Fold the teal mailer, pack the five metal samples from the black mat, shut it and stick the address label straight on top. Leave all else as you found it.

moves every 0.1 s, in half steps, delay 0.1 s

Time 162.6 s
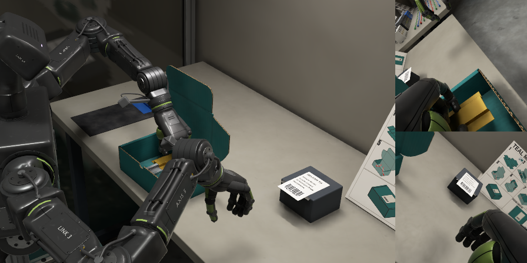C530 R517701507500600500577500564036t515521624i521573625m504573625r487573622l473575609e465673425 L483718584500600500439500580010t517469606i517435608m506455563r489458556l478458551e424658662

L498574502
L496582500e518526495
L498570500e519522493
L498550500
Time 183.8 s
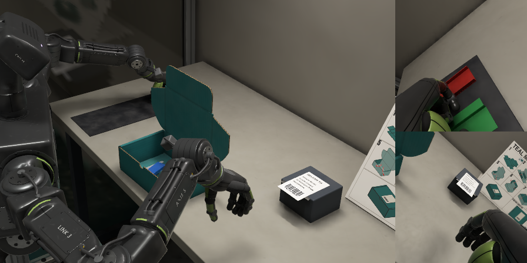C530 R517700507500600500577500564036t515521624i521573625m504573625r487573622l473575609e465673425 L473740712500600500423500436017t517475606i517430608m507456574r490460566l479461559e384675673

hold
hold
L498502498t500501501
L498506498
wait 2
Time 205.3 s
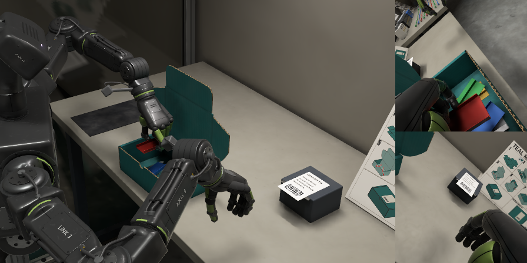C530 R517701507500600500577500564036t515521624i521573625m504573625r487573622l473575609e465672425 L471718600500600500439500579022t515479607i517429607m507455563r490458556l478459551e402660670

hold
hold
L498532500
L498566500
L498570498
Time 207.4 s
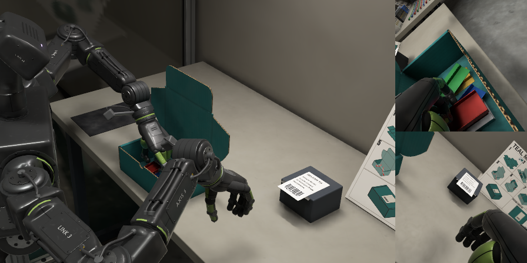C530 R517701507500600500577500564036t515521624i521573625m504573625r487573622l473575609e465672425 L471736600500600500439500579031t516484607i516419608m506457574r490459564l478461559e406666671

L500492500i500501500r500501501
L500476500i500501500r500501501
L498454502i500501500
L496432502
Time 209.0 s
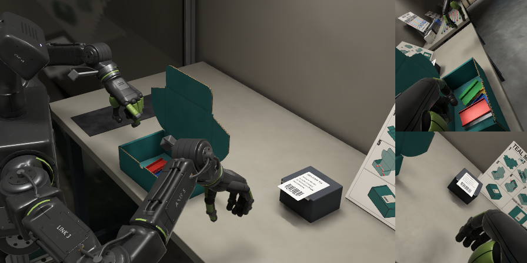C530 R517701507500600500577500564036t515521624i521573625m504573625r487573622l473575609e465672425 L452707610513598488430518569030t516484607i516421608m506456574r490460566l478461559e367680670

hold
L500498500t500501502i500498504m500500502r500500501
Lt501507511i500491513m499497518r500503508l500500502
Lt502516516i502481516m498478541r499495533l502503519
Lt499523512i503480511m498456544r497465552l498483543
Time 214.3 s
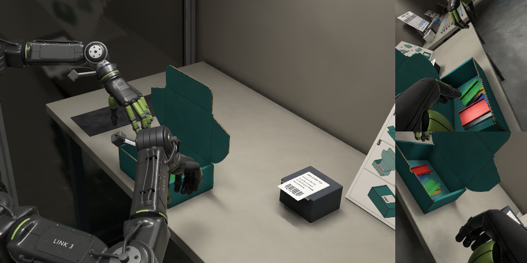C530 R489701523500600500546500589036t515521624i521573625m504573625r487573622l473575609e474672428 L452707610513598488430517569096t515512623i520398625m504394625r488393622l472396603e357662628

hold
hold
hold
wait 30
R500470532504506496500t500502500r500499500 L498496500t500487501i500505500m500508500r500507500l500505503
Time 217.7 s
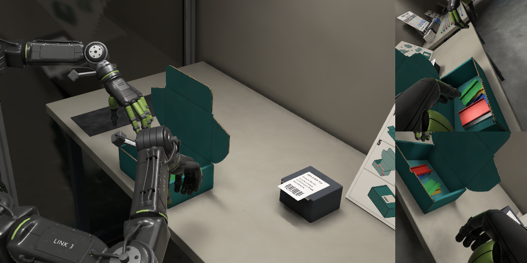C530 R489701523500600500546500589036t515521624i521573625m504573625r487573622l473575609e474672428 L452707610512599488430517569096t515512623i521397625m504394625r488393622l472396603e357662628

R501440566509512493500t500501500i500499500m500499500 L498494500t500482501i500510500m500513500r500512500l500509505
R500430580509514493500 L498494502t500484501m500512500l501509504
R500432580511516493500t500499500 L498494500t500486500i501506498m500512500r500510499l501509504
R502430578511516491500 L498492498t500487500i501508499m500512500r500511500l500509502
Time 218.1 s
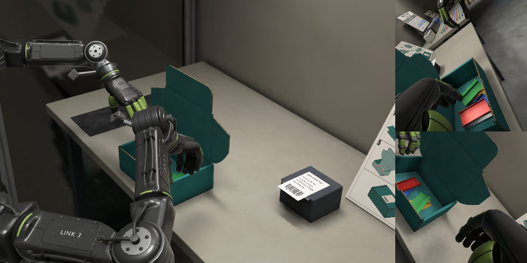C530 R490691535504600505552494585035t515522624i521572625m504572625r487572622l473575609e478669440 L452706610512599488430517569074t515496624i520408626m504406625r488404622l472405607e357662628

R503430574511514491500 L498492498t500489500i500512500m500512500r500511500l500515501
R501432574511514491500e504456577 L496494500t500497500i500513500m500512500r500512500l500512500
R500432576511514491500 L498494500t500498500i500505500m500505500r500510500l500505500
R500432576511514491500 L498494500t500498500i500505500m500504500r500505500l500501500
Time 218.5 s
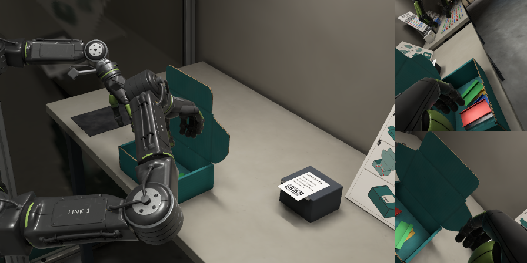C530 R491674555511599513562483577035t515522624i521572625m504572625r487572622l473575609e481658461 L452705610512599488430517569047t515484624i521422625m504423625r488420622l473422609e357661628

R502436576511514491500 L498494498i500502500m500501500r500502500
R503448574509512493500 Li500503500m500502500l500501500
R503460570506512494500 L500500498t500495500i500503500m500502500
R505474569506510494500 L500504498t499500500i500501500m499500500
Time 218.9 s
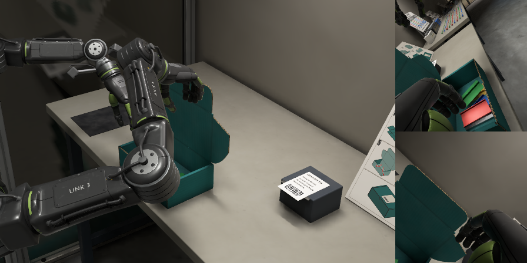C530 R492662572518597517568475569035t515521624i521572625m504572625r487572622l473575609e478651479 L452705611513598488430517569042t515481624i521425625m504425625r488424622l472422609e357661628

R507482567504508494500 L500506498t500501500m500499500
R507486565504508494500 L500508496t500502500i500499500m500499500
R507488565504508494500e473486562 L500508496
R507488567504508496500e467484564 L500508496
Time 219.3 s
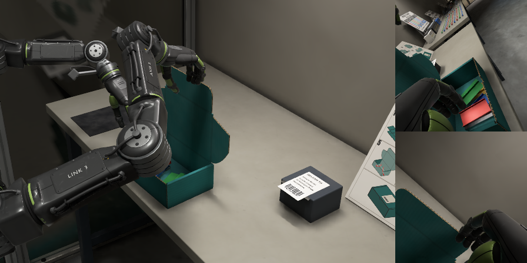C530 R494658587522596519572471564035t515521624i521572625m504572625r487572622l473575609e473647493 L452707610513598488430517569042t515481624i521425625m504424625r488424622l472422609e357662628

R505486567504508496500 L502508498
R505486565504508494500 L502508498
R508486559504506494500 L500506496
R503492536 L500502496
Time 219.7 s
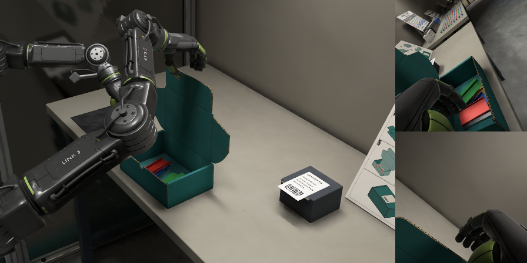C530 R495656602525595519574468559035t515521624i521572625m504572625r487572622l473575609e464645508 L453709610512598488430517569042t515481624i521425625m504424625r488424622l472422609e358663628

R501496508502502498500
hold
hold
R498498498
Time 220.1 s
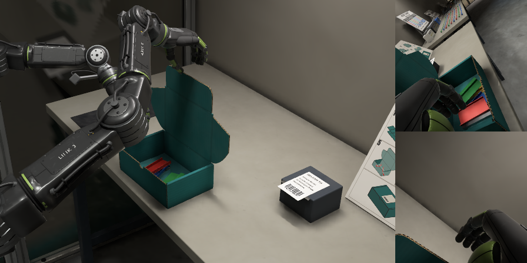C530 R496655605527594520575467557035t515521624i521572625m504572625r487572622l473575609e463645509 L453709610513598488430517569042t515481624i521425625m504424625r488424622l472422609e358663628

hold
R498498498 L498498498
L498498496
hold
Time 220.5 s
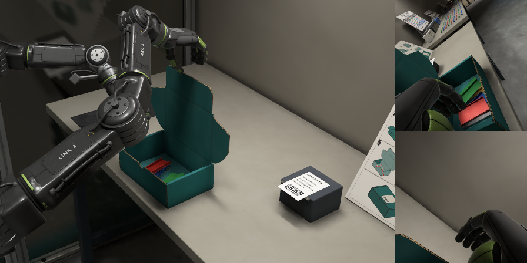C530 R496655606527594520575467557035t515521624i521572625m504572625r487572622l473575609e463645509 L453709610513598488430517569042t515481624i521425625m504424625r488424622l472422609e358663628

L498496496
hold
hold
R498518496 L500524498
R498536496 L500550498
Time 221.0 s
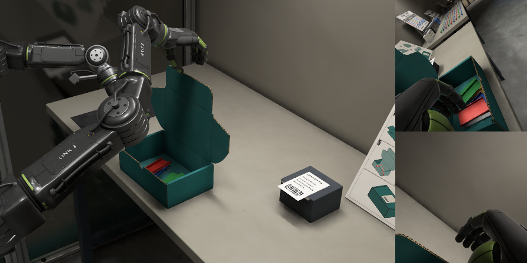C530 R496655606527594520575467557035t515521624i521572625m504572625r487572622l473575609e464646509 L452710610513598488430517569042t515481624i521425625m504424625r488424622l472422609e358664629

R502544498 L500560496e506526502
R500540498500500502500 L500552496e508518501
R498524496 L498532496e504512500
Le504508500
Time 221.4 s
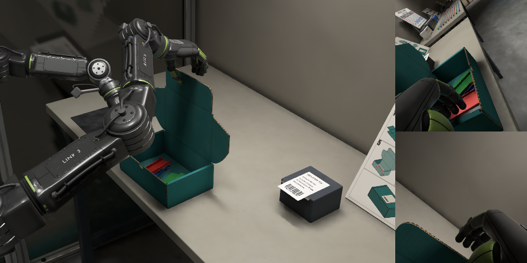C530 R496665606526594520575467557035t515521624i521572625m504572625r487572622l473575609e466651508 L453722610512598488430517569042t515481624i521425625m504424625r488424622l472422609e358668629

hold
Rt500505500i500496500m500495500r500495500l500495500 Lt500495500i500505500m500505500r500505500l500505500
hold
R500498496t500505500i500496500m500495500r500494500l500495500 Li500505500m500505500r500505500l500505500
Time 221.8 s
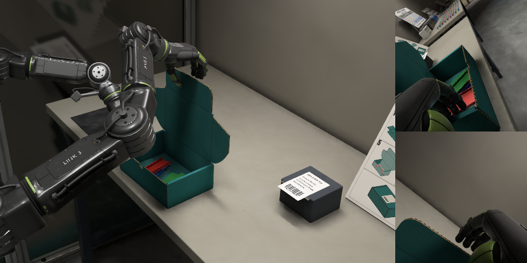C530 R496665606526594520575467557033t515523624i521571625m504571625r487571622l473574609e466651508 L452723610513598488430517569040t515480624i521426625m504426625r488425622l472424609e358669629

Rt500504500i500496500m500495500r500494500l500495500 Lt500496500i500505500m500505500r499505500l500505500
Rt500504500i500496500m500495500r500494500l500495500 Li500505500m500505500r499505500l500505500
Rt500504500i500496500m500495500r500494500l500495500 Lt500496500i500505500m500505500r500505500l500505500
Rt500504500i500496500m500495500r500494500l500495500 Lt500496500i500505500m500505500r500505500l500505500
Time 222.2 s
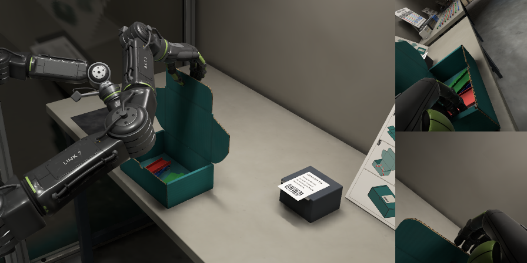C530 R496665606526594520575467557021t515529624i521565625m504564625r487563622l473566609e466651508 L452723610513598488430517569027t515475624i521433625m504433625r487432622l472431609e358669629

Rt500504500i500496500m500495500r500494500l500495500 Lt500496500i500505500m500505500r500505500l500505500
Rt500505500i500495500m500495500r500494500l500495500 Lt500496500i500505500m500505500r500506500l501500500
Rt500505500i500495500m500495500r500494500l500495500 Lt500496500i500505500m500505500r500500499
Rt500505500i500495500m500495500l500495500 Lt500496500i500505500m500505500r500499499
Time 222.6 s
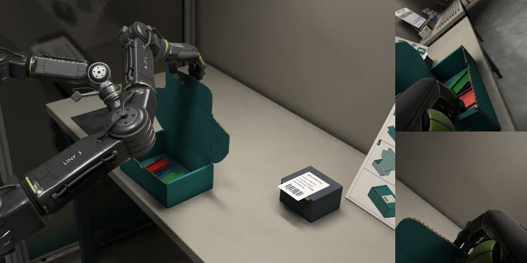C530 R496665605526594520575467557010t515534624i521560625m504557625r487555622l473560609e466651508 L453723610513598488430517569016t515470624i521440625m504439625r487437622l472435609e358669629

Rt500505500i500495500m500495500r500498499l500495500 Lt500495500i500505500m500500499l500499500
Rt500500499i500495500l500496500 Lt499495500i500501500m500500499
Rt500502499i500496500m500499500r500498499l500497500 Lt499495500
Rt501511496i500497498m500498498l500496500 Lt500497499i500505499m500502500
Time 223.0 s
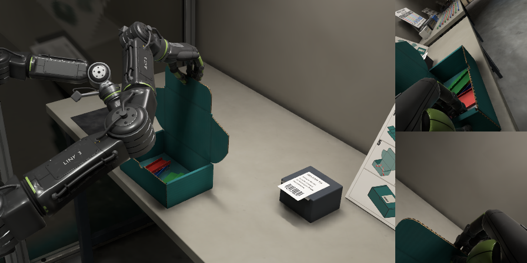C530 R496665605526594520575467557002t515536625i521553626m504552626r487553622l472554609e466651508 L452723610513598488430517569009t515465625i521443626m504440625r487437621l473433609e358669629

Rt502520493i499494496m501496497r501497499l500499500 Lt501489496i499510497m500504499r500501500
Rt503526490i499491495m501494497r501496498l501499499 Lt502482492i499514494m500507497r501502500l500501500
Rt502524490l501498499 Lt503479491i499514494
R496498496502500498500t502523491l501498499 Li499514494m501507497r500502499
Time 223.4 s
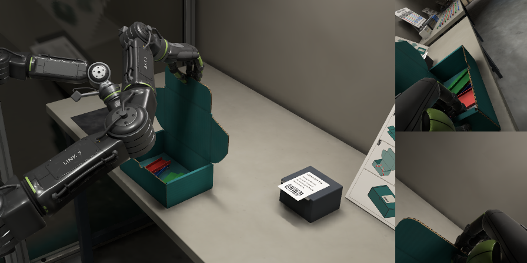C530 R496665605526595520575467558000t515538624i521552624m504552625r487553622l472553609e466651508 L452723610513598488430517569006t515463624i521444626m504441625r487437621l473433609e358669629

R487500487509502489500t502522491l500499500 L500498498r500502499l500501500
R478504478518502479500 L500500498
R472508474522500474500
R474512474522500474500e523508464 L500502498
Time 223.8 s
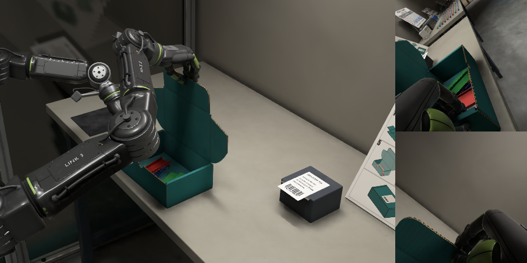C530 R493665603537589527570454554000t515539624i521552624m504552625r487553622l472553609e471652501 L452723610513598488430517569005t515463624i521444626m504441625r488438621l473434609e358669629

R474514476522502476500
R474518476520502475500m500493496l501498499 L498504498
R474524476520500475500
R476530476522500476500
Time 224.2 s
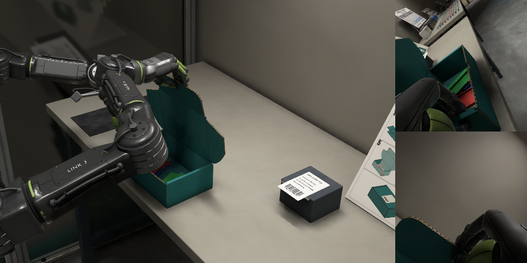C530 R487666599554574540558433546000t515539624i521553624m504552625r487554622l473553609e474654495 L452723610513598488430518569005t515463623i521444626m504441625r488438621l473434609e359669629

R478538476522502476500
R480544478520502477500
R485550483520500477500t502522491m501493497r501495498l500499500e506534506 L500504498
R489554485520500477500
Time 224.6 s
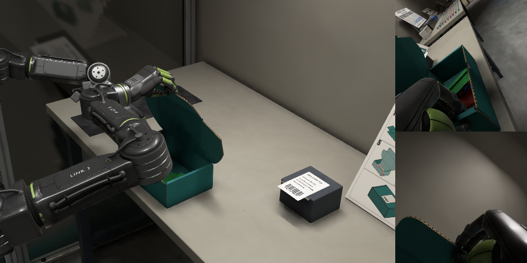C530 R481669595566556550544417535000t515540624i521553625m504553625r487554622l473553609e476659494 L452723610513598488430518569005t515463623i521444626m504441625r488438621l473434609e359669629

R493552489522500478500
R497552492522500476500
R500556496520500475500r500498499l500499500e496546522
R504556498518500477500t502517493i499493497m500495497
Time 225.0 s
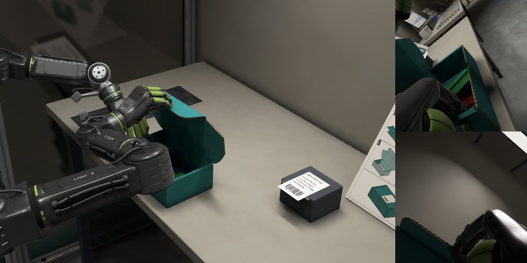C530 R479680593575531558525405519000t515540624i521553624m504553625r487552621l473553609e476669498 L452723610513598488430518569005t515463623i521444625m504441625r488438621l473434609e359669629

R504544498511500487500t500506498i500498499m500498499r500499500
R504530498t500499500i500501500m500501500r500502500l500502500 Lt504480493l500501500
R506524498500502502500t500498500i500503500m500502500r500504500l500505500
R506520498t500501499i500500499m500499499r500501500l500502500
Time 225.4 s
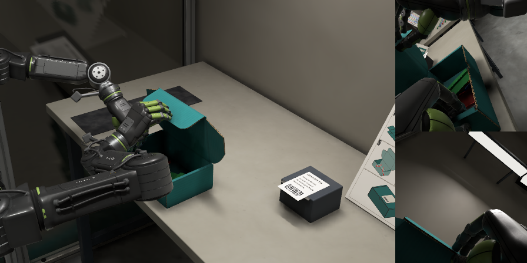C530 R479686593578520560516402512004t515537625i521555625m504557626r487554622l473553609e476675500 L452723610513598488430518569005t515463624i521445625m504441625r488438621l473434609e359669629

R504518498t500499499i500501499m500499499r500502500l500503500
R504518498t500495499i500505500m500504499r500508500l500508500
R508520501498500502500t500493500i500507501m500505499
R512518503498500504500t500493500i500509500m500505498r500507500l500507500
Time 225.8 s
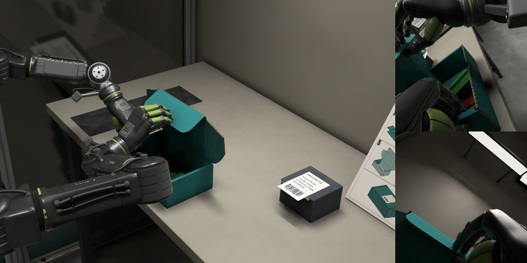C530 R479690593578520560516402512014t515533624i521561625m504563626r487560622l473560609e476677501 L452723610513598488430518569005t515463624i521444625m504441625r488438621l473434609e359669629

R512518505i500507500m500502498r500504500l499507500e498500506
R512516505498502504500t500496500i500508500m500502498r500505500l499507500e498500506
R512516505496502504500
R514518505t500495500i500504500m500501499r501506500l500505500
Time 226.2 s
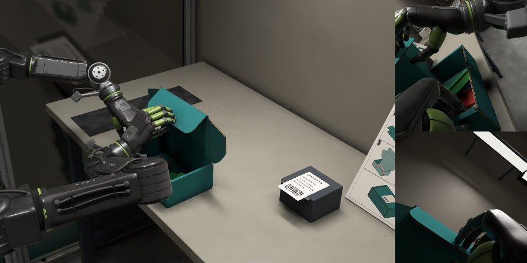C530 R481693594577522560518402513028t515528624i521570625m504571625r487567622l472568609e475677501 L453723610513598488430518569005t515463624i521444625m504441625r488438621l473434609e359669629

R516518507498500504500i500501500
R515518509496500506500t500495500i500502500m500500499r500505500l500505500 Lt505480492i499514495l500502500
R517518509i500501500
R515518509496500504500m500497499r500501500
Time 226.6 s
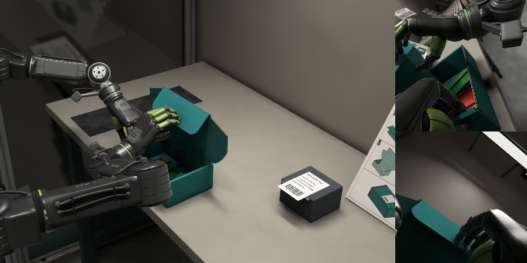C530 R484697596577525559520403515039t515522624i521575625m504577625r488574622l472574609e475680502 L453723610513598488430517569005t515463624i521445626m504441625r488438621l473435609e359669629

R512512507
R506504502m500495500
R502502500500502502500
Ri500498500m501495500
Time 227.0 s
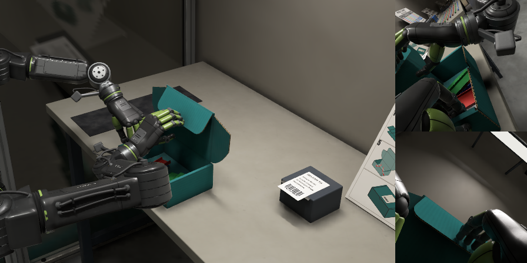C530 R485699597576527559521404517040t515521624i521575625m504576625r488574622l472576609e475680502 L453723610513598488430518569005t515463624i520445626m505441625r488438621l473435610e359669629

hold
Rm500495500
Rm500496500
R498498496498500502500
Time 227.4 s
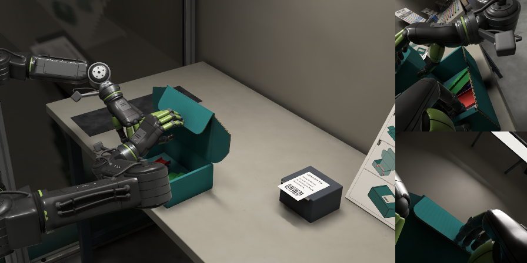C530 R485699597577527558522404516038t515521624i521574625m504574625r488574622l472576609e475681502 L453723610513598488430518569005t515463624i520445626m504441625r488438621l473435610e359669629

R477492480493500508500
R457482463489500513500e509474487
R447476456487500517500e507468484 Ll501502499e504502500
R451476460485500517500m500501500e505476486
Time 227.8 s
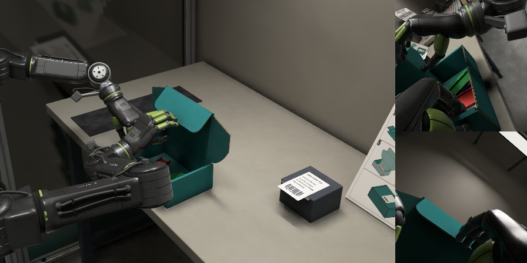C530 R480697593575534557527406520037t515521624i521574625m504571625r488574622l472576609e476678500 L453723610513598488430518569005t515463624i520445626m505441625r488438621l473435610e359669629

R470484476489500511500m500503500e503488492
R491492489e500496498 Ll500501500
Re500498500
hold
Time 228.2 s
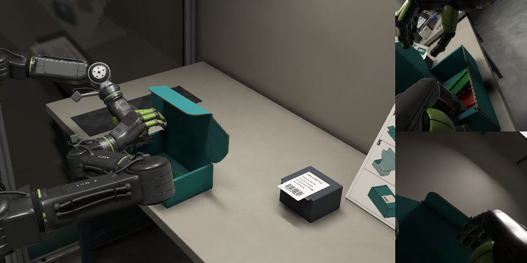C530 R473695588571544555535410527038t515521624i521574625m504573625r488574622l472576609e477674498 L453723610513598488430517569005t515463624i520445626m505441625r488438621l473435609e359669629

Lt504483493i500512495m500505498r500501500l500501500
L498502498t502493497i500505498m500502499l500501500
R500496496500500502500i500499500m500499500r500499500l500499500 L498496498t500501500i500499500m500499500r500499500l500499500
R515486465499488518500t500503500i500498500 L492472501500488502500t500503500i499497500m500497500r500497500l500497500
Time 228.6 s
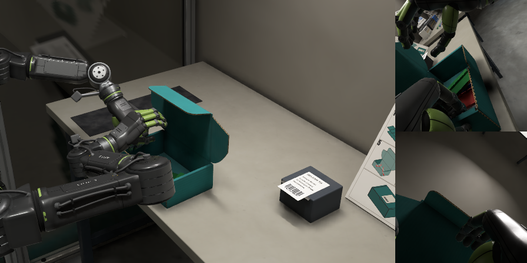C530 R474695588571544555535410527038t515521624i521573625m504573625r488574622l472576609e477674498 L453723610512598488430517569007t515464624i521444626m504441625r488437621l473435609e359669629

R532472424497472540500t500501500i500499500e541468353 L485442509502474502500t500504500i499495500m500495500r500495500l500496500
R541466403496466552500e532464308 L483426515500466504500t500515500i500485499m500485499r500484500l500487500
R543468405496466554500t500499500e506470304 L483430519494462506500t500513500i500484499r500488500l499490500
R550478423496472554500e486482331 L482446531483458509500i500490499m500493500r500496500l499497500
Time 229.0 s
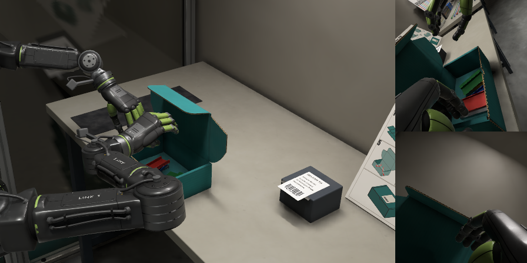C530 R481690571538565565555427540036t515522624i521572625m504572625r488573622l472575609e483668461 L449710613512599489415516550033t515476624i521430625m504427625r488424621l473423609e350659629

R557486440496480552500e475484370 L481456543471454510500i500497500m500500501r500503500
R562494452494486550500 L480464549463450511500l500502500
R563496457494488550500 L480468551461450511500r500502500
R555496462495488544500e477470454 L481472545465456509500
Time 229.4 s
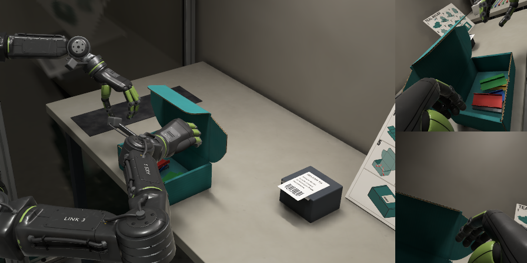C530 R493689559502576565573454551036t515521624i521572625m504572625r488573622l472575609e477664438 L445701623511594469402516512038t515479624i521427625m504427625r488427621l473425609e343657630

R545494467498492534500e482466473 L483476535471464508500
R540494469498494530500e489480485 L486480531473468508500e482504501
R544498473496494532500e497500492 L488480531473468506500
R548500477498492532500e506518504 L492480533473466506500
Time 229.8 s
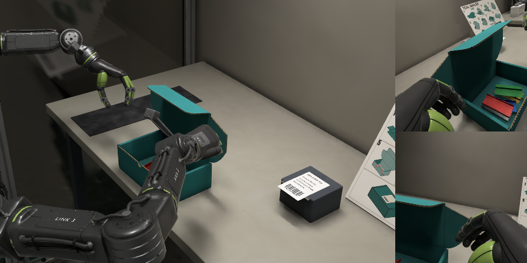C530 R503688552480575563579474556036t515521624i521572625m504572625r488573622l472575609e475660434 L442697630517586452402509482037t515479624i521427625m504427625r488427621l473425609e338657630

R547500483500492532500e511526513 L497478536472464504500
R556500500504492530500e520526534 L517480539468462496500e502522506
R566502525508492527500 L543482545467462486500e517538509
R573504549512496523500 L566490551465464479500e537550509
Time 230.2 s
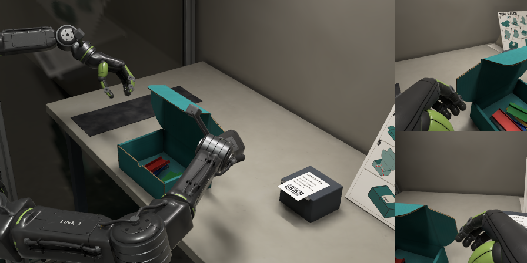C530 R513688551462568563579490560036t515521624i521572625m504572625r488573622l472575609e477664438 L446692637531575441410504457037t515479624i521427625m504427625r488427621l473425609e337659630

R574506560515498519500 L577492546468466476500e548558508
R549504540511500511500 L550496528481478483500
L516496507495492492500
L498490496500498496500
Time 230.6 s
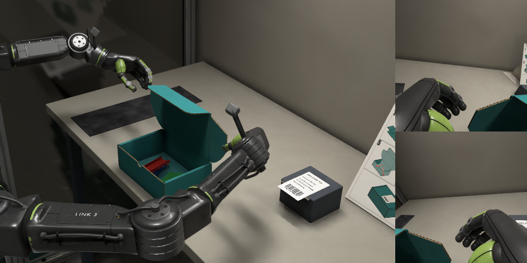C530 R526690562453557567579495561036t515521624i521572625m504572625r488573622l472575609e482671454 L460691646552558437420506440037t515479624i521427625m504427625r488427621l473425609e345669632

hold
hold
R502500502
L502502500
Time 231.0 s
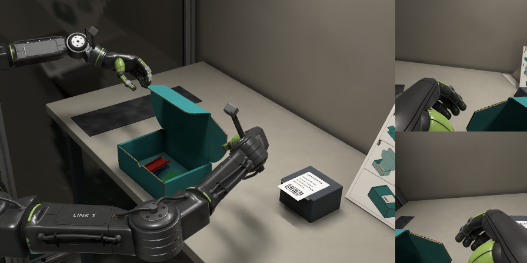C530 R526690561453558567579494560036t515521624i521572625m504572625r488573622l472575609e482671454 L459690645553557437421506439037t515479624i521427625m504427625r488427621l473425609e345669632

L500500500
L498498498
L498498498
hold
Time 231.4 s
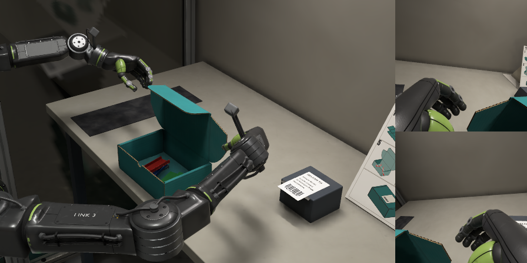C530 R526689561453558567579494560036t515521624i521572625m504572625r488573622l472575609e482671454 L460691645553557437421506439037t515479624i521427625m504427625r488427621l473425609e345669632

hold
R489506517500500502500 L513506487498498502500
R477514536498502504500 L526512476498498504500
R473518544496502504500 L532516472498498504500
R475516544496504504500 L532516472496496504500
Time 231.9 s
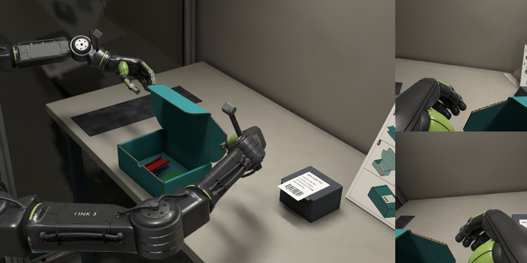C530 R523692567453557567580496560036t515521624i521572625m504572625r488573622l472575609e483671458 L464693642552558437421504439037t515479624i521427625m504427625r488427621l473425609e349669631

R473514542498504506500 L530516472496496506500
R475514538498502504500 L528512474498498504500
R484508523498502502500 L515508483
hold
